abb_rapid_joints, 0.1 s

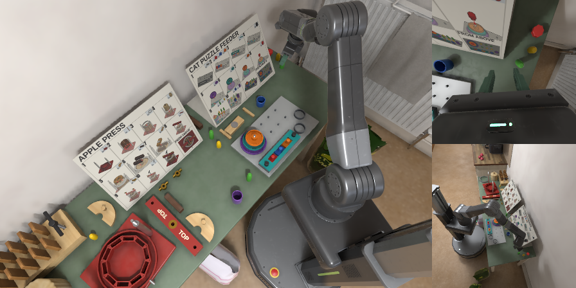R joints 13 60 59 11 56 -59, 696 -172 108, 14 13 -98, 65 -76 -1, 41. Torso joints 434. Base. Camera -38 448 1068, 43 -15 -89, -39 -92 -3
MoveAbsJ [12.7,59.7,58.8,11.1,55.7,-59.0], vmax, fine, tool0;
g_MoveTo 40.8;
Set_torso [434.3];
Set_base [0.0,0.0,0.0];

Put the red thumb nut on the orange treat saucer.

MoveAbsJ [14.4,65.7,46.2,12.8,61.4,-61.9], vmax, fine, tool0;
